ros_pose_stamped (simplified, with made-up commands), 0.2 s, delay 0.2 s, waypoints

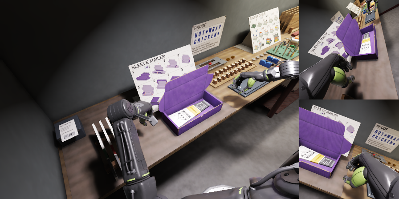R 430 -250 942, 16 34 -93, 99 -5 16, 22, tips 15 28 124, 21 65 125, 4 65 126, -13 66 121, -27 68 109. L 508 256 961, 6 -10 -99, -55 83 -11, 18, tips 15 -30 124, 21 -63 125, 4 -63 125, -13 -64 121, -27 -66 109. Base. Camera 116 441 1495, 64 -34 -69, -52 -85 -7
right_pose: {position: {x: 0.4300, y: -0.2498, z: 0.9422}, orientation: {x: -0.702, y: -0.686, z: -0.181, w: 0.065}}
right_gripper: {position: 0.0220}
right_thumb: {thumb_x: 0.0150, thumb_y: 0.0282, thumb_z: 0.1243}
right_index: {index_x: 0.0210, index_y: 0.0651, index_z: 0.1251}
right_middle: {middle_x: 0.0041, middle_y: 0.0653, middle_z: 0.1257}
right_ring: {ring_x: -0.0129, ring_y: 0.0664, ring_z: 0.1211}
right_little: {little_x: -0.0274, little_y: 0.0681, little_z: 0.1093}
left_pose: {position: {x: 0.5076, y: 0.2562, z: 0.9611}, orientation: {x: -0.289, y: 0.956, z: -0.055, w: 0.014}}
left_gripper: {position: 0.0180}
left_thumb: {thumb_x: 0.0147, thumb_y: -0.0304, thumb_z: 0.1243}
left_index: {index_x: 0.0215, index_y: -0.0634, index_z: 0.1252}
left_middle: {middle_x: 0.0041, middle_y: -0.0635, middle_z: 0.1249}
left_ring: {ring_x: -0.0126, ring_y: -0.0637, ring_z: 0.1213}
left_little: {little_x: -0.0270, little_y: -0.0659, little_z: 0.1091}
base: {forward: 0.0000, left: 0.0000, turn_left: 0.000}

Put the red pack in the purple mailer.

right_pose: {position: {x: 0.4301, y: -0.2508, z: 0.9418}, orientation: {x: -0.701, y: -0.687, z: -0.180, w: 0.063}}
right_gripper: {position: 0.0222}
right_thumb: {thumb_x: 0.0152, thumb_y: 0.0270, thumb_z: 0.1244}
right_index: {index_x: 0.0210, index_y: 0.0650, index_z: 0.1253}
right_middle: {middle_x: 0.0041, middle_y: 0.0652, middle_z: 0.1254}
right_ring: {ring_x: -0.0129, ring_y: 0.0663, ring_z: 0.1211}
right_little: {little_x: -0.0275, little_y: 0.0676, little_z: 0.1093}
left_pose: {position: {x: 0.5324, y: 0.3726, z: 0.9374}, orientation: {x: -0.098, y: 0.989, z: -0.034, w: 0.106}}
left_gripper: {position: 0.0175}
left_thumb: {thumb_x: 0.0146, thumb_y: -0.0308, thumb_z: 0.1243}
left_middle: {middle_x: 0.0041, middle_y: -0.0628, middle_z: 0.1249}
left_little: {little_x: -0.0270, little_y: -0.0660, little_z: 0.1091}
base: {forward: -0.0008, left: -0.0001, turn_left: 0.000}
